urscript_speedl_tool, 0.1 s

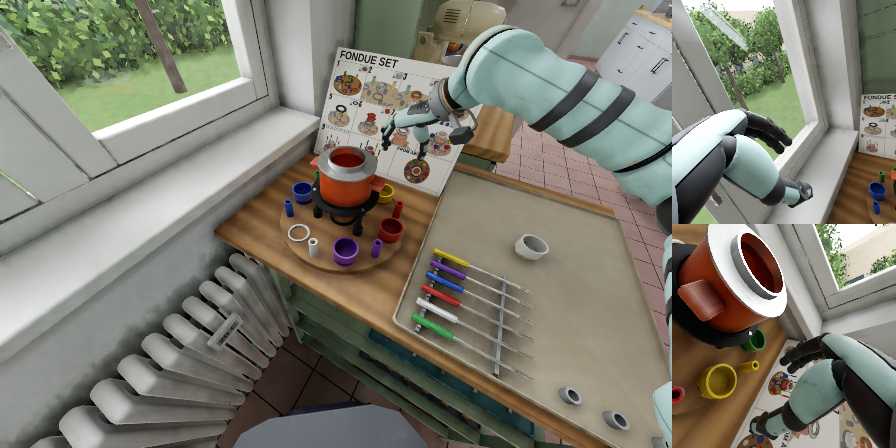R 149 256 428, 14 96 22, -84 0 55, 64, tips 12 1 104, 18 78 106, 3 77 106. L -254 -62 171, 38 83 40, 42 23 -88, 45, tips 12 -10 104, 20 -67 105, 6 -68 105. Base. Head -6 36. Camera 424, 2 76 65, 100 -3 0

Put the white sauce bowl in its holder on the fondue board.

speedl(in_tool([-0.026, -0.137, 0.022, 0.17, -0.01, 0.74]), a=5) # right
rq_move(54) # right
set_thumb([0.000, 0.000, 0.000]) # right
set_index([0.000, 0.000, 0.000]) # right
set_middle([0.000, 0.000, 0.000]) # right
speedl(in_tool([0.000, 0.000, 0.000, 0.00, 0.00, 0.00]), a=5) # left
rq_move(113) # left
set_thumb([0.000, 0.000, 0.000]) # left
set_index([0.000, 0.000, 0.000]) # left
set_middle([0.000, 0.000, 0.000]) # left
set_base([0.000, 0.000, 0.00])
set_head([0.00, 0.00])
